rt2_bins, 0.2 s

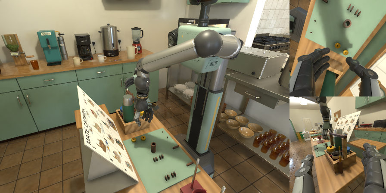R 449 -198 188, 50 87 -3, 87 -50 -1, 126, tips 0 -75 145, 23 74 147, 0 74 147, -23 74 147. L 563 184 149, 0 1 -100, 91 41 0, 42, tips 0 31 145, 23 -29 147, 0 -29 147, -23 -29 147. Base. Camera 851 810 682, -38 -79 -48, -90 43 0

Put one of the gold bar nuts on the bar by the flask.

0 128 128 128 128 128 128 0 128 128 128 128 128 128 128 128 128 128 128 128 128 128 94 128 128 128 170 128 128 128 128 128 128 128 128 128 128 128 128 128 128 128
